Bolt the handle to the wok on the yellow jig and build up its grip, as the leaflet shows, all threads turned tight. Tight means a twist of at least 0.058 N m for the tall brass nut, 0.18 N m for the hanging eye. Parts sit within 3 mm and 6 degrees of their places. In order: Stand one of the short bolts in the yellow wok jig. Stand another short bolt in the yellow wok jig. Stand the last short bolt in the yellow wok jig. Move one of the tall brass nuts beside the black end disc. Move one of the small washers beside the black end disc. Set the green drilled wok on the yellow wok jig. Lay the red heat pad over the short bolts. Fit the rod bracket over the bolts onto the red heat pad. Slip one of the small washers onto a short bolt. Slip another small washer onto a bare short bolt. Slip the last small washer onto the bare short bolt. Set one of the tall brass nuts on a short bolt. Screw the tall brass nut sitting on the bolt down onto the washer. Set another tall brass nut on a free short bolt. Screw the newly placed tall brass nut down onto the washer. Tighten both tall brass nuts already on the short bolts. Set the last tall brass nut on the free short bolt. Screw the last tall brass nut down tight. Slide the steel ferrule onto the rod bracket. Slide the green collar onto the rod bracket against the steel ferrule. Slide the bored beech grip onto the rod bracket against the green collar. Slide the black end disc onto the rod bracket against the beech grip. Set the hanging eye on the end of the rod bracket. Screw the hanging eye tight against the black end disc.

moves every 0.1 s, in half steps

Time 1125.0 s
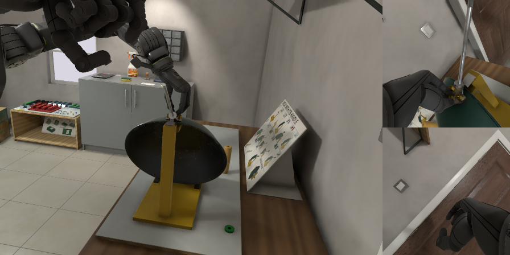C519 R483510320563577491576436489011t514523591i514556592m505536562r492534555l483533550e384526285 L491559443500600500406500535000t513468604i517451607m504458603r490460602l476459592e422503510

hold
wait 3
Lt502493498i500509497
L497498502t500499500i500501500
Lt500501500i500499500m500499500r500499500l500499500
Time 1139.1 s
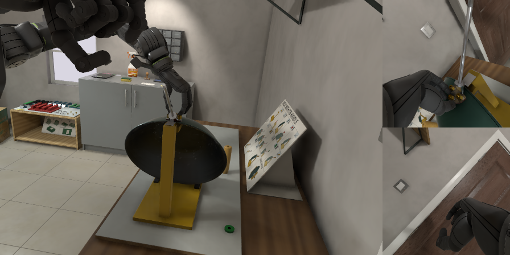C519 R483510320563577491576436489011t514523591i514556592m505536562r492534555l483533550e384526285 L491559444500600500406500535013t513474605i517446605m503449604r490449602l477449592e422503510

L498494501i500501500l500498500
L497488502
L497484502500496500500i500502501
L497486499500488500500
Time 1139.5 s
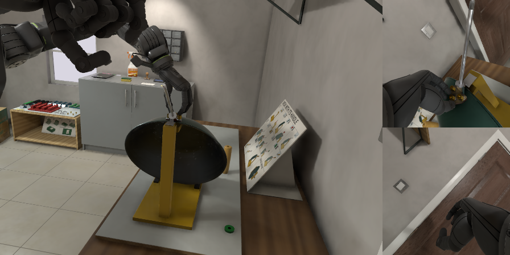C519 R483510320563577491576436489011t514523591i514556592m505536562r492534555l483533550e384526285 L491558444500600500406500535013t513473605i517447605m503449605r490448602l477446592e422502510

L497490499500466500500e508480480
L497494499500444500500e515472468
L497496499500428500500
L497498499500424500500
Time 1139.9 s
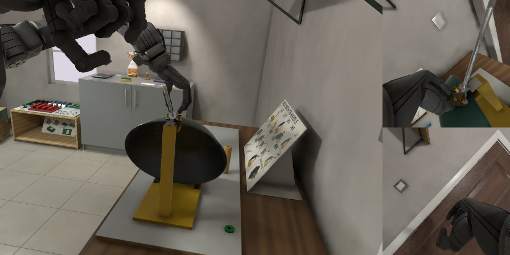C519 R483510320563577491576436489011t514523591i514556592m505536562r492534555l483533550e384526285 L491556444500600500401500514012t512473605i517448605m503449605r490448602l477446592e423498507

L497504499502434499500
L496508501502448499500
L497512502500468500500
L497512502500484500500
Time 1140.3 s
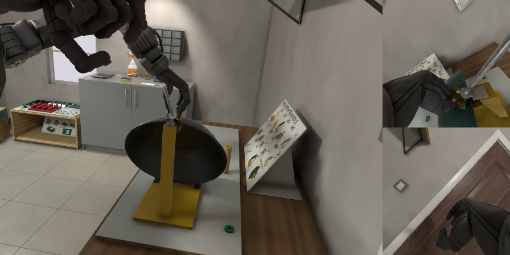C519 R483510320563577491576436489011t514523591i514556592m505536562r492534555l483533550e384526285 L491557443500600500403500477012t512473605i517448605m503449605r490448602l477446592e427496501

hold
hold
hold
L498500501500498500500
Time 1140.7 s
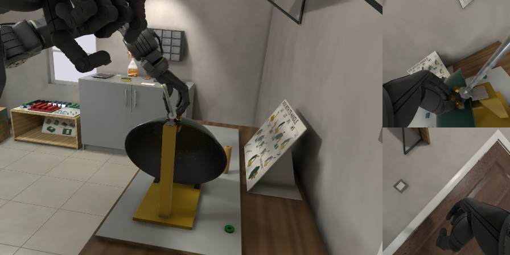C519 R483510320563577491576436489011t514523591i514556592m505536562r492534555l483533550e384526285 L491559444500600500404500473012t512473605i517448605m503449605r490448602l477446592e428497500

L498500501500484500500e507492481
L498500501500470500500
L498498501500470500500
hold
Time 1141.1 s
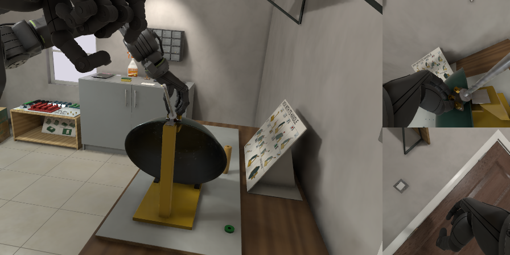C519 R483510320563577491576436489011t514523591i514556592m505536562r492534555l483533550e384526285 L491559444500600500407500463012t512473605i517448605m503449605r490448602l477446592e429495497

hold
hold
Lt501501500
hold
Lt501494500i500505500m500505500r500505500l500505500
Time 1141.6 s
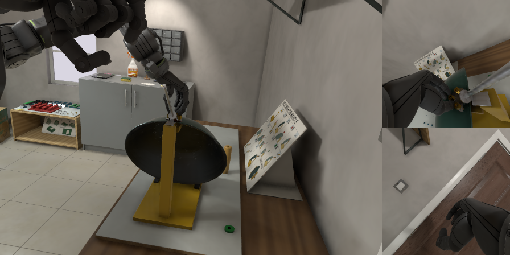C519 R483510320563577491576436489011t514523591i514556592m505536562r492534555l483533550e384526285 L491559444500600500409500459011t512473605i517448605m503449605r490448602l477446592e429495496

L497500499t501495500
Lt501494500i500505500m500505500l500505500
Lt500500499i500501500m500506500r500505500l500506500
Lt501495499i500504499m500501500r500506500l500506500
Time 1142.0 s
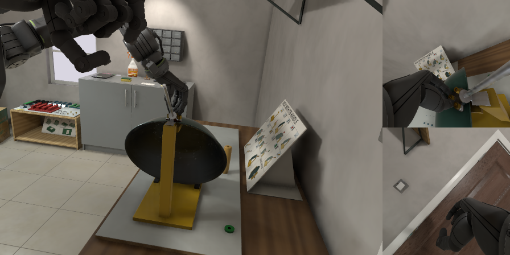C519 R483510320563577491576436489011t514523591i514556592m505536562r492534555l483533550e384526285 L491559443500600500409500459005t512470605i518450606m503454606r490453602l476452592e429495496

Lt502487495i500508497m500502498
Lt503479492i499512495m501502497
L497500499t503478491i499514495m501503498
hold
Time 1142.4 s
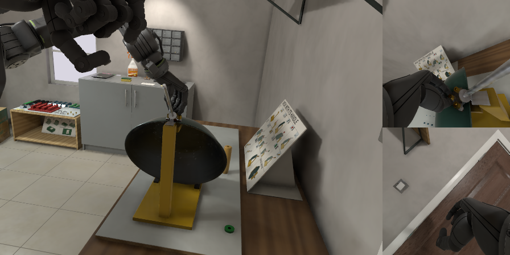C519 R483510320563577491576436489011t514523591i514556592m505536562r492534555l483533550e384526285 L491559443500600500409500459000t510466604i517451606m504457603r490458602l477457592e429495496

Li499513495
Li499513495m500503499r500501500l500501500
hold
hold
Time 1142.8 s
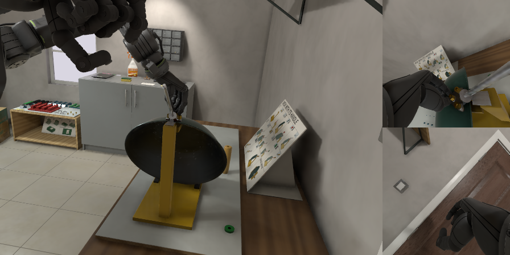C519 R483510320563577491576436489011t514523591i514556592m505536562r492534555l483533550e385526285 L491559444500600500409500459000t509463603i518452606m504456604r490459602l476458592e429495496

hold
L497498499
hold
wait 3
L498498497t505493497i499507497m500500499r499496500l500496500
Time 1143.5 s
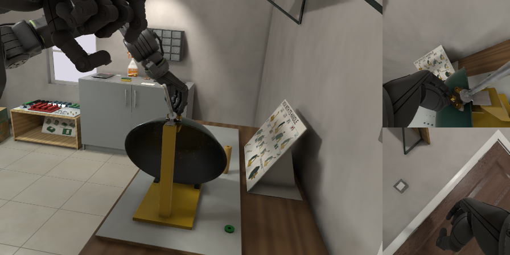C519 R483510320563577491576436489011t514523591i514556592m505536562r492534555l483533550e384526285 L491559444500600500409500459000t509463603i518452606m504456604r490459602l476458592e429495496

Lt504504501i500500499m500495501r500492500l500494500
Lt503510502i500496500m500492501l500490500
Lt504510502i500496500r500492500l500493500
Lt504509501l500494500
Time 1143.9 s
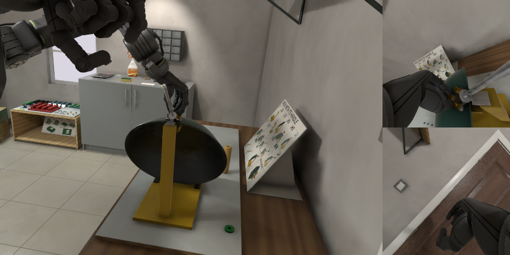C519 R483510320563577491576436489011t514523591i514556592m505536562r492534555l483533550e384526285 L491559444500600500409500459009t511471604i518449606m504449605r490451602l476449592e429495496

hold
hold
L497496499t502504501
L497492499t502504501i500501500
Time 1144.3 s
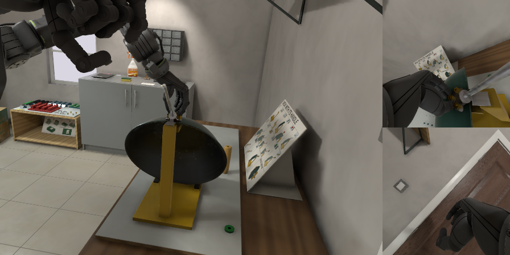C519 R483510320563577491576436489011t514523591i514556592m505536562r492534555l483533550e384526285 L491559444500600500409500459012t512473604i517448606m504448605r489448602l476446592e429495496

L497488499
L497486499t503503501
L497486499500504500500
L497490499500510500500
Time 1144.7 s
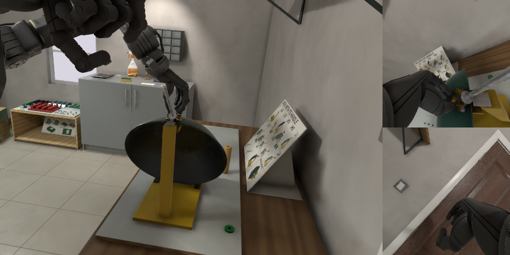C519 R483510320563577491576436489011t514523591i514556592m505536562r492534555l483533550e384526285 L491557443500600500409500459014t512475605i517449606m504448605r489448602l476446592e429495496

L498494501500516500500t502501500
L498498501500518500500
L498500501500518500500t501500500
L497506502500516500500t500499500
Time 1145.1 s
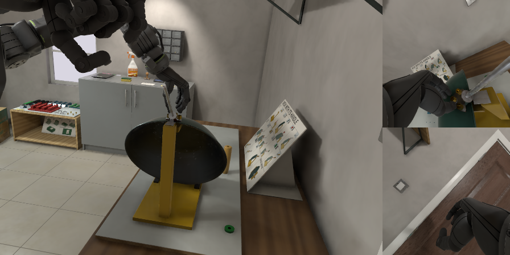C519 R483510320563577491576436489011t514523591i514556592m505536562r492534555l483533550e384526285 L491556443499600500405500468015t514476605i517449606m504448605r489448602l476446592e428495499

L497510502500512500500t499498500
L497514502t498498500
L499516503
hold
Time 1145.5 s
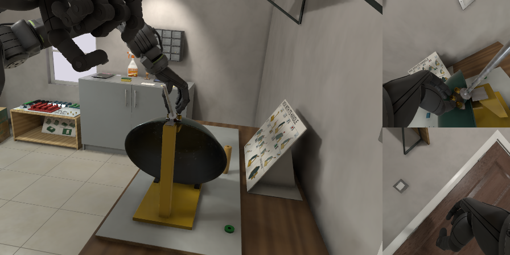C519 R483510320563577491576436489011t514523591i514556592m505536562r492534555l483533550e384526285 L491558443499600500404499473012t513473605i517448606m504448605r489448602l476446592e427496500

L501508502t499500500
L497500502499500498500
hold
hold
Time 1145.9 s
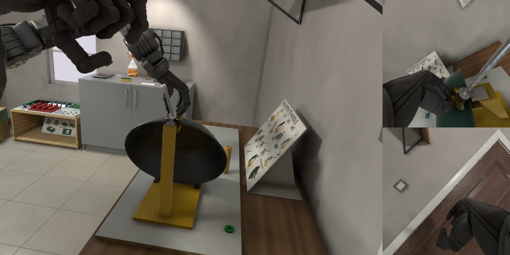C519 R483510320563577491576436489011t514523591i514556592m505536562r492534555l483533550e384526285 L491559443500600500404500473012t512473605i517448606m504448605r489448602l476446592e427497500

hold
L500500500
L500500500500498500500
L498500501500490500500
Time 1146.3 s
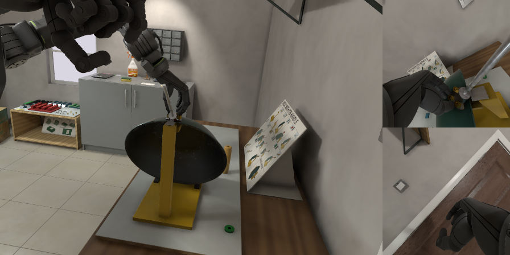C519 R483510320563577491576436489011t514523591i514556592m505536562r492534555l483533550e384526285 L491559443500600500404500473012t512473605i517448606m504448605r489448602l476446592e428497500

L498500504500486500500
hold
hold
L498500501500498500500
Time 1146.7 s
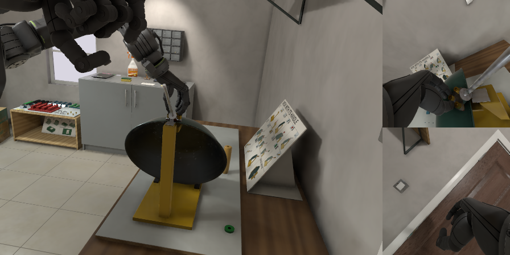C519 R483510320563577491576436489011t514523591i514556592m505536562r492534555l483533550e384526285 L491559444500600500405500467012t512473605i517448606m504448605r489448602l476446592e428497499

hold
hold
hold
L497500499t500495500i500505500m500504500r500504500l500505500
L496500498i500506500m500505500r500505500
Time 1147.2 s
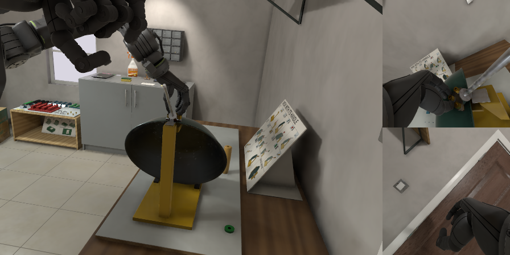C519 R483510320563577491576436489011t514523591i514556592m505536562r492534555l483533550e384526285 L491559444500600500406500467012t512473605i517449606m504448605r489448602l476446592e428497499

Lt500495500i500506500m500505500l501506500
Lt501500500i500501499m500505500r500505500l501506500
Lm500505500r500505500
Lt501498499i500503499m500503500r500505500l500504500
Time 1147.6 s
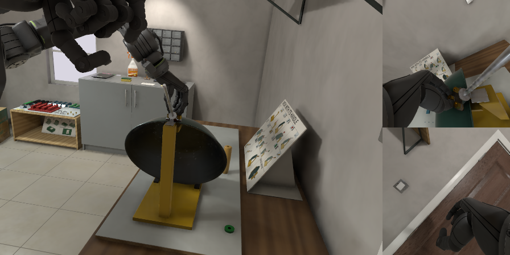C519 R483510320563577491576436489011t514523591i514556592m505536562r492534555l483533550e384526285 L491559443500600500406500467006t512471605i518451606m504455606r489455602l477455592e428497498

Lt501491497i500508498m500500499r500505500l500504500
Lt501485495i500511497m500500498
Lt502483494i499512496m500501498
Li499512496
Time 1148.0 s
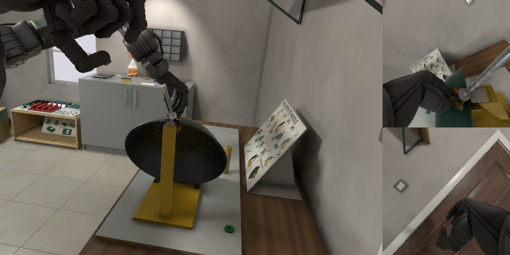C519 R483510320563577491576436489011t514523591i514556592m505536562r492534555l483533550e384526285 L491559443500600500406500467002t511468604i519452606m504456604r489460602l477458592e428497498

hold
Li499513495
Lt505486495
hold
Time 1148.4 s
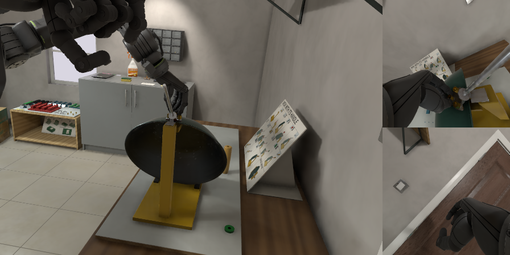C519 R483510320563577491576436489011t514523591i514556592m505536562r492534555l483533550e384526285 L491559443500600500406500467000t510467604i519452606m504457603r489460602l477459592e428497498

hold
L498498501500522500500e492500513
L498498501500540500500
L499498503500538500500t507486495
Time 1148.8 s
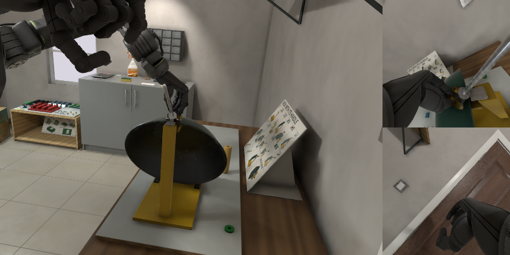C519 R483510320563577491576436489011t514523591i514556592m505536562r492534555l483533550e384526285 L491559443500600500404500473000t510467604i519453606m504457603r489460602l477459592e427497500

hold
hold
hold
hold
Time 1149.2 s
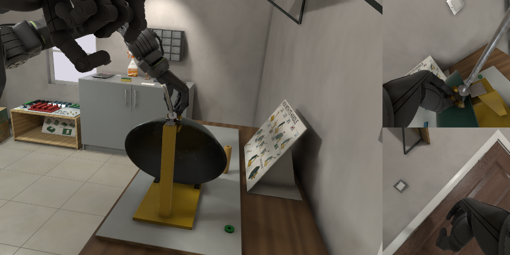C519 R483510320563577491576436489011t514523591i514556592m505536562r492534555l483533550e384526285 L491559443500600500401500486000t511468604i519452606m504457603r489460602l477459592e426498502

hold
L498500501500520500500
L498500501500538500500
L498498501499538498500
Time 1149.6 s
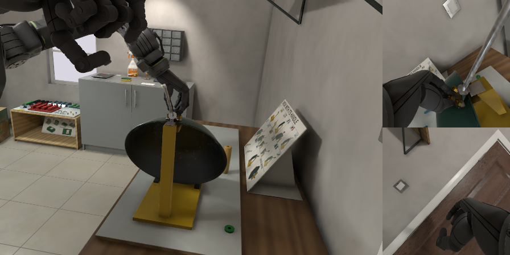C519 R483510320563577491576436489011t514523591i514556592m505536562r492534555l483533550e384526285 L491559443500600500400500495000t511468604i519452606m504457603r489460602l477459592e425498504

hold
Lt507485495i497513495
L497498499500502500500
hold
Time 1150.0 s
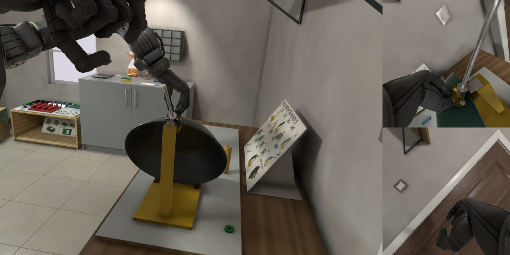C519 R483510320563577491576436489011t514523591i514556592m505536562r492534555l483533550e384526285 L491559443500600500400500505001t512468604i518452606m504457603r489460602l477459592e424500506

hold
hold
L498500501
hold
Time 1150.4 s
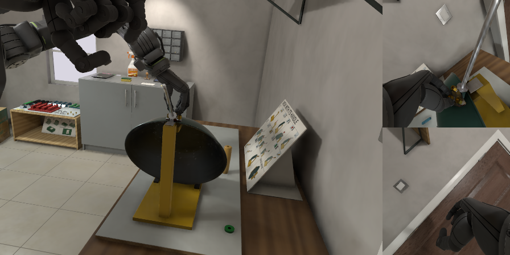C519 R483510320563577491576436489011t514523591i514556592m505536562r492534555l483533550e384526285 L491559443500600500400500505001t513468605i517451606m504457603r489460602l477459592e424500506

hold
L498500501500502500500
L498500501500518500500
L498500501500532500500e493506512
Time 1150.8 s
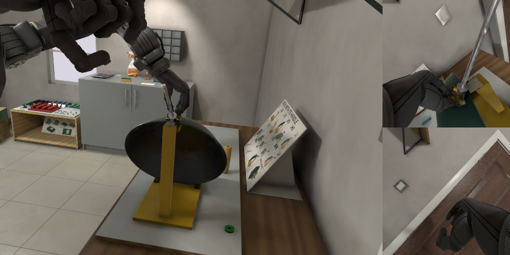C519 R483510320563577491576436489011t514523591i514556592m505536562r492534555l483533550e384526285 L491559443500600500400500506001t513468605i517451606m504457603r489460602l477459592e424500506

L498500501500530500500
Lt504485494i500513495
L498500501
hold
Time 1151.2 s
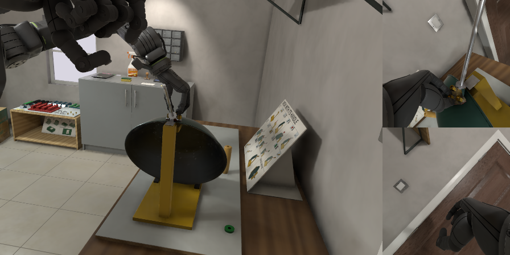C519 R483510320563577491576436489011t514523591i514556592m505536562r492534555l482533550e384526285 L491559444500600500402500520002t514468605i517451606m504457603r489460602l477459592e423501508

hold
Lt502489496i500510497
Lt501496499i500503499
Lt500501500i500499500m500499500r500499500l500499500
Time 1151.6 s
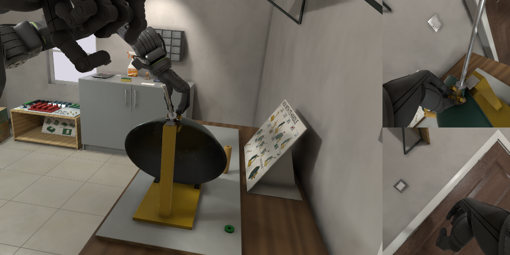C519 R483510320563577491576436489011t514523591i514556592m505536562r492534555l482533550e384526285 L491559444500600500402500520001t514468605i518451607m504457603r489460602l477459592e423501508

Lt500502500i499498500m500498500r500498500l500498500
Lt500503500i499497500m500497500r500497500l500497500
Lt500503500i500496500m500497500r500497500l500497500
Lt500504500i500494500m500496500r500496500l500496500
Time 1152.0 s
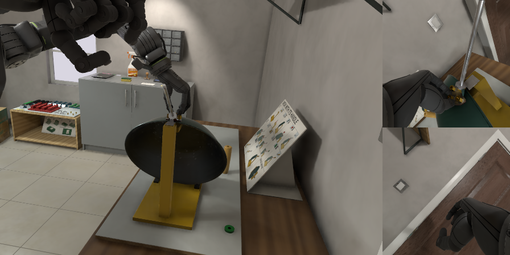C519 R483510320563577491576436489011t514523591i514556592m505536562r492534555l483533550e384526285 L491559443500600500402500520006t514470604i517450606m504454603r489457602l477456592e423501508

Li500494500
Li500495500
Li500496500
hold
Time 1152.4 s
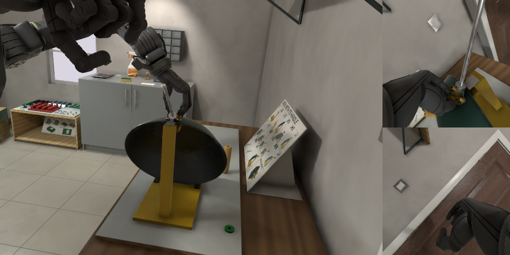C519 R483510320563577491576436489011t514523591i514556592m505536562r492534555l483533550e384526285 L491559443500600500402500520013t514473604i517444606m504451603r489455602l477453592e423501508

Li500502500m500499501r500494500l500494500
Lt499500500i500504500m500498502r500493500
Lm500497502l500494500
Li501503499
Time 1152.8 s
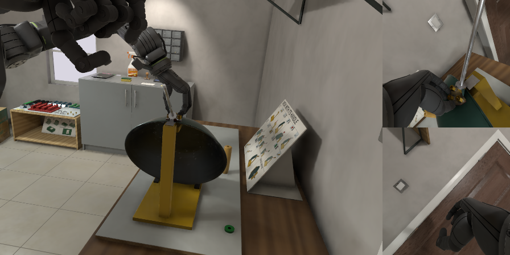C519 R483510320563577491576436489011t514523591i514556592m505536562r492534555l483533550e384526285 L491559443500600500402500520014t513474604i517445606m504450605r489448602l477447592e423501508

Li501503499
Li501504499
hold
Li500505499
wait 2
L494498499i500506498
L494496499
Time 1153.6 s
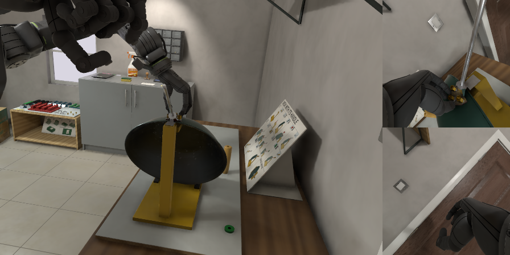C519 R483510320563577491576436489011t514523591i514556592m505536562r492534555l483533550e384526285 L492559444500600500402500520012t513474604i518449605m504448605r489448602l477446592e423501508

Li499506498
Li500499500
Li500499501
Li500499501
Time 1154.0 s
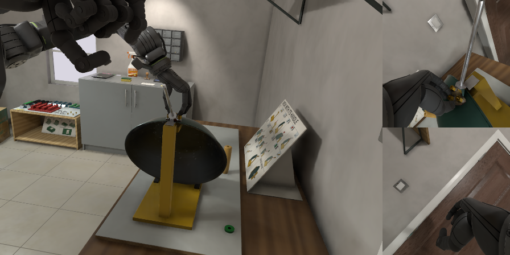C519 R483510320563577491576436489011t514523591i514556592m505536562r492534555l483533550e384526285 L491559443500600500402500520012t513474604i518449605m504448605r489448602l477446592e423500508

Li500499501
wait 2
Lt500495500i500506500m500505500r500505500l500506500
hold
Lt500495500i500507499m500505500r500505500l500506500
Lt500498500i500502499m500506500r500505500l500506500
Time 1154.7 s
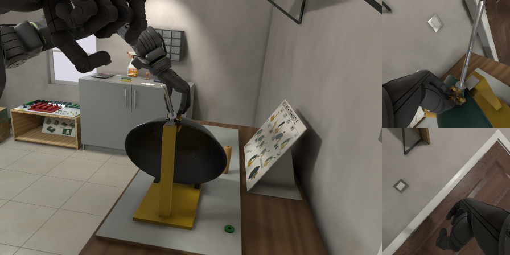C519 R483510320563577491576436489011t514523591i514556592m505536562r492534555l483533550e384526285 L491559443500600500402500520006t513470605i518451606m504453605r489452602l477452592e423500508

L496500501i500503499m500503500r500506500l500505500
Lt501486495i499510496m500502498r500506500l501505500
Lt503475488i498517493m500504496
Lt505468482i498522490m500506495
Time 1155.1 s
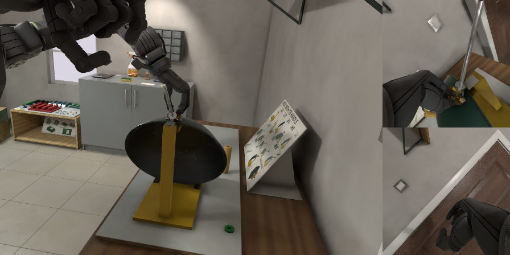C519 R483510320563577491576436489011t514523591i514556592m505536562r492534555l483533550e384526285 L491559443500600500402500520001t512467604i517451606m504457604r489459602l477457592e423500508

Lt506470483i499523489m500505497
Lt506472484i501525488m500503499r500501500
Lt507474486i498524489
hold
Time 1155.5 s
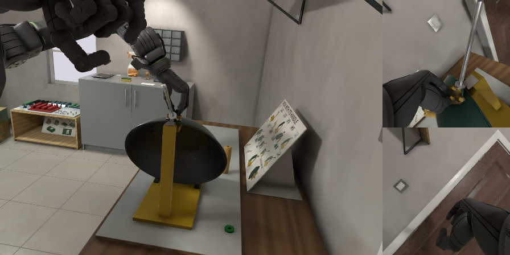C519 R483510320563577491576436489011t514523591i514556592m505536562r492534555l483533550e384526285 L491559443500600500402500520000t510465603i518451606m503460602r489460602l477458592e423501508

hold
hold
Li496523489
Lt508473485
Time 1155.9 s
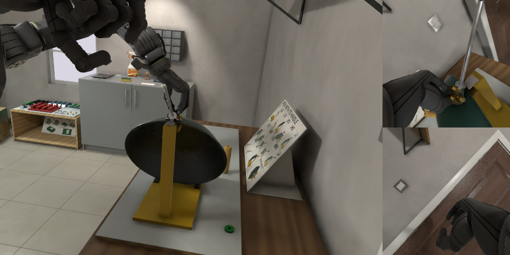C519 R483510320563577491576436489011t514523591i514556592m505536562r492534555l483533550e384526285 L491559443500600500402500520000t510465603i520452606m503460602r489460602l477458592e423501508

hold
hold
L498498501500510500500t509474485i497524488
L500498500500518500500
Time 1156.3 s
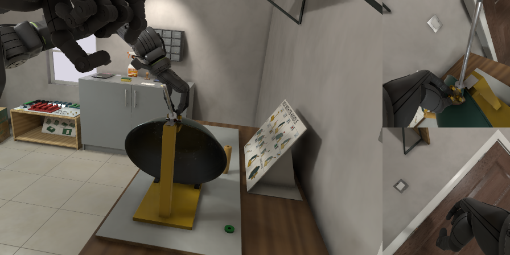C519 R483510320563577491576436489011t514523591i514556592m505536562r492534555l483533550e384526285 L491559443500600500403500523000t510465603i519452606m503460602r489460602l477458592e423501508

L500498500500516500500
hold
Lt510473485
hold
hold
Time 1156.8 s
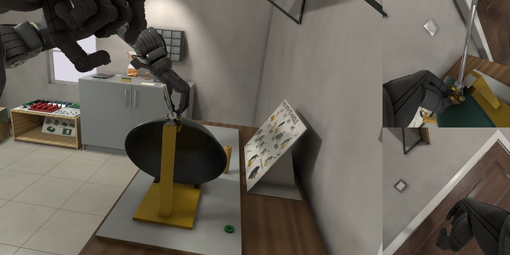C519 R483510320563577491576436489011t514523591i514556592m505536562r492534555l483533550e384526285 L491559443500600500404500528000t510466603i518452606m503460602r489460602l477458592e423502509

L498498501500508500500
L498498501500514500500
L498498501500514500500
hold
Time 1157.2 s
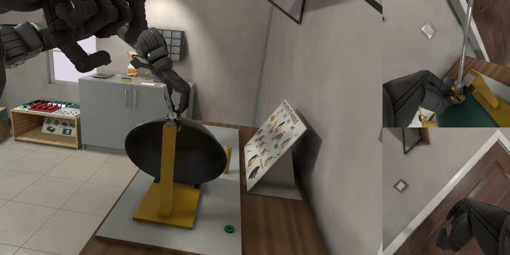C519 R483510320563577491576436489011t514523591i514556592m505536562r492534555l483533550e384526285 L491559443500600500406500534000t511466603i518451606m503460602r489460602l477458592e422502510

hold
hold
hold
L498498501500508500500t510473485
L498498501500514500500
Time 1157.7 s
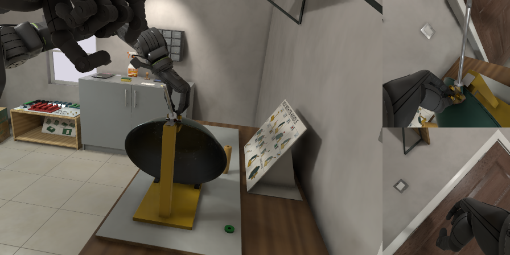C519 R483510320563577491576436489011t514523591i514556592m505536562r492534555l483533550e384526285 L491559443500600500407500536000t511466603i518451606m503460602r489460602l477458592e422503510

L498498501500514500500
hold
hold
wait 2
Lt505485494i499513495
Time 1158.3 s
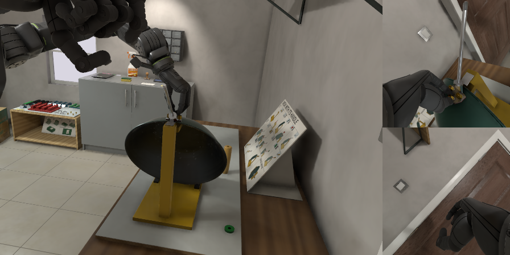C519 R483510320563577491576436489011t514523591i514556592m505536562r492534555l483533550e384526285 L491559444500600500409500542000t512466603i518451607m503460602r489460602l477458592e422503511

Lt501500500i500501500m500501500
Lt500501500i500499500m500499500r500499500l500499500
Lt500501500i500498500m500498500r500498500l500498500
Lt500501499i500498499m500496500r500497500l500497500
